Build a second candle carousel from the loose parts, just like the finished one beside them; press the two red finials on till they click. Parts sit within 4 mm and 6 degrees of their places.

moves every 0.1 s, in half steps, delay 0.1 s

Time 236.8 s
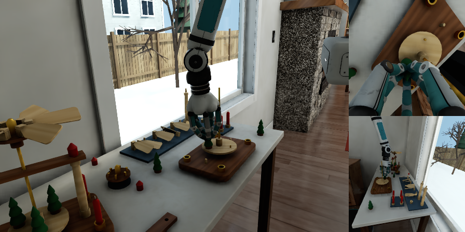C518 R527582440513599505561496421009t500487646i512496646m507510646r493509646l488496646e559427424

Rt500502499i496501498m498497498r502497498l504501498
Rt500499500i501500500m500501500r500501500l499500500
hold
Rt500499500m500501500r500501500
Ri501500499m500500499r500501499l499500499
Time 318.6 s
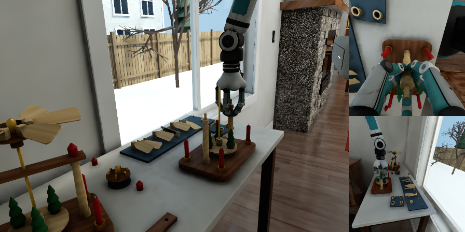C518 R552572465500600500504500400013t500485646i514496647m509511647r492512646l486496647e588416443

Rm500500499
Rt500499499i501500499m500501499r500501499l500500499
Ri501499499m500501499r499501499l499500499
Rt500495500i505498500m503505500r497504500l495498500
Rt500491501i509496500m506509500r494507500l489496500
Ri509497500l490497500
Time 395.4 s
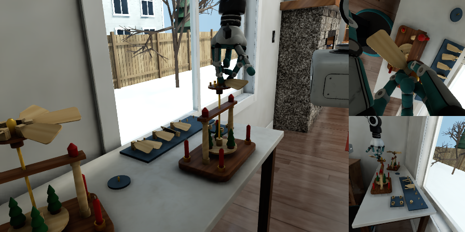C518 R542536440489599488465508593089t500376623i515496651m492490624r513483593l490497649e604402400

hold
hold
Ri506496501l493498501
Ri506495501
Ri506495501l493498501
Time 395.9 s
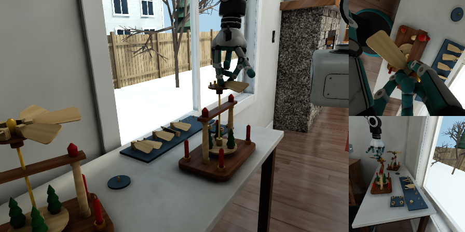C518 R542537440489599488465508593089t500376623i517494652m492490624r513483593l488497649e604403401

Ri507497500l493498500
Ri507499500l494498500
hold
Ri501501499l499499499
Ri498501498l501500498
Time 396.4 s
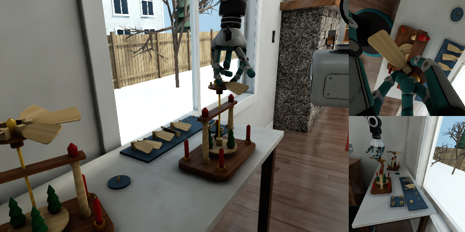C518 R542537440489599488465508593089t500376623i525491651m492490624r513483593l480494649e604403401

Ri497501498l501500498
Ri497501498
Ri497501497l500500499
Ri497501497
R500496500i498501498
R500480500i499501499
R496466501500498500500
R482470498499492498500
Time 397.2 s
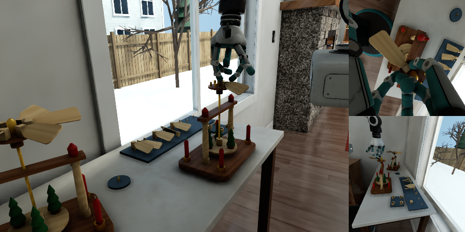C518 R542535440489599488465508593089t500376623i520493647m492490624r513483593l481494647e605402400

R463484497499488498500
R428496499500480497500
R399502503501470494500
R386516515503470493500
R389530527504474495500
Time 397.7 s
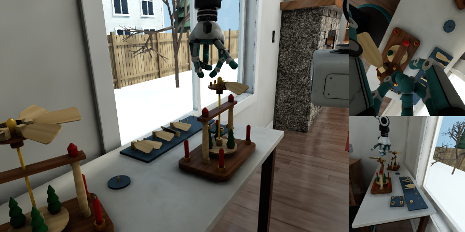C518 R523531440496599487448509585089t500376623i520494647m492490624r513483593l481494647e596404405

R396542537503478498500
R404552544504480499500
R409560545504482499500
R411564541506482501500
R412568535507484500500
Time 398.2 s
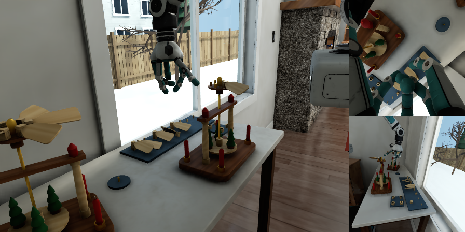C518 R495546450502599490433509573089t500376623i520494647m492490624r513483593l481494647e567418418

R413570533509484499500
R416574533508486501500
R418578534508488504500
R426582538507490507500
R435588539507492507500
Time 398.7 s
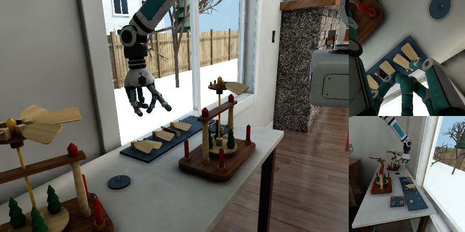C518 R471567459503600497423505564089t500376623i520494647m492490624r513483593l481494647e546441425

R445598537505494507500
R458596530502494506500
R477560519
R494518509501500502500
hold
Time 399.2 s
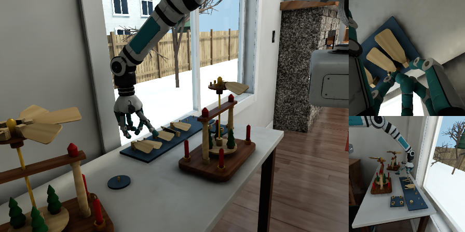C518 R459588466500600499420501560089t500376623i520494647m492490624r513483593l481494647e535467430

hold
hold
hold
R504498502
hold
hold
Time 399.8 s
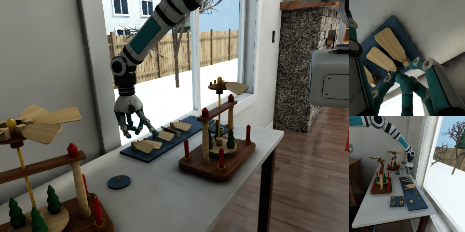C518 R459588466500600500420500560089t500376623i520494647m492490624r513483593l481494647e535467430

R503496500
hold
hold
R503520500
R503540500497502500500
R503544500
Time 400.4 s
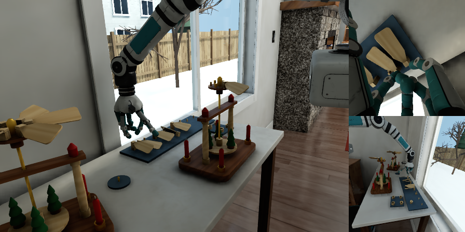C518 R459589466500600500420500560089t500376623i520494647m492490624r513483593l481494647e535468430

R503532500
R503516500
R503504500
hold
hold
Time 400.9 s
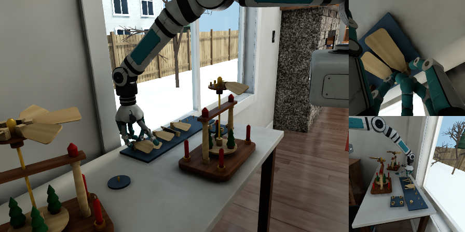C518 R459597466501600498421501561089t500376623i520494647m492490624r513483593l481494647e534474431

Ri493502500l507502500
hold
Ri493502500l507502500
Ri493502500l507502500
Ri493502499l507502499
Ri493502499l507502499
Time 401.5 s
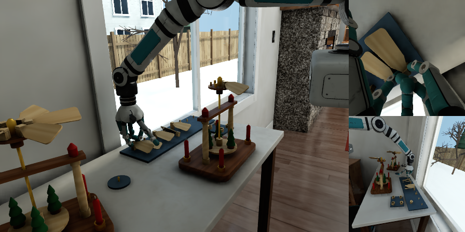C518 R459597466501600499421501561089t500376623i514496648m492490624r513483593l487496648e534474431

Ri493501499l508501499
Ri491501498l510501497
Ri489501496l514502494
Rl514502492
hold
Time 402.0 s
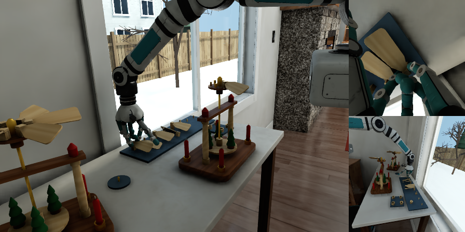C518 R459597466501600499421501561089t500376623i513496650m492490624r513483593l488497650e534474431

hold
R503480500
R504456499
R509428499
R517410500500498500500
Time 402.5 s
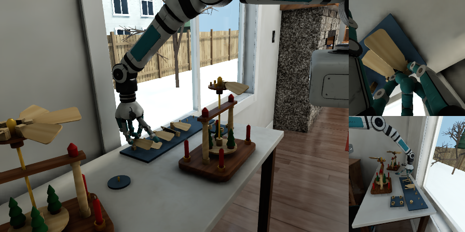C518 R459592466501600499421501561089t500376623i514496651m492490624r513483593l489497649e534471431

R535398497500496500500
R554392493500494500500
R569394490500492500500
R577400487499492498500
R583406485499490498500
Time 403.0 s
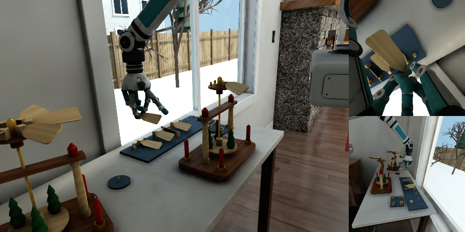C518 R470566465500600499418500557089t500376623i514496651m492490624r513483593l489497649e545444428

R587408480499490498500
R590412475499490498500
R590416471500490497500
R593422465500488497500
R598430462500486500500
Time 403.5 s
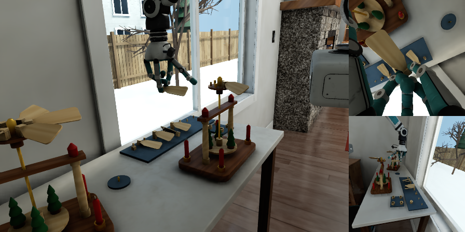C518 R493541459500600499413500549089t500376623i514496651m492490624r513483593l489497649e566419419

R606444459500484500500
R610456458499482498500
R615470462500478497500
R617480468500476497500
R607492478499474498500
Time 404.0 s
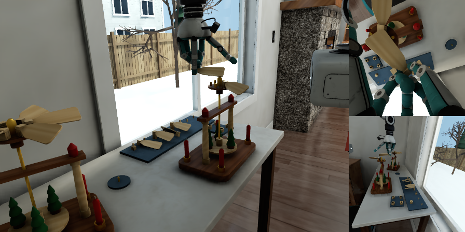C518 R522527448500600500406500534089t500376623i514496651m492490624r513483593l489497649e593405405

R590504488499474498500
R570524495499478498500
R552538500499484498500
R528528502500492497500
hold
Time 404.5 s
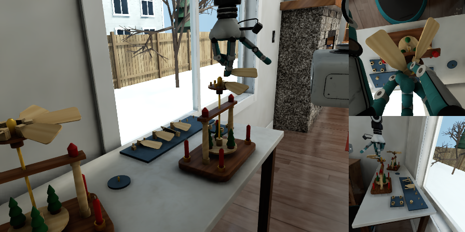C518 R544531445500600500401500514089t500376623i514496651m492490624r513483593l489497649e606402398

hold
R500498500500500500500
R501496502
R500480503491502494500
R500470503483504490500
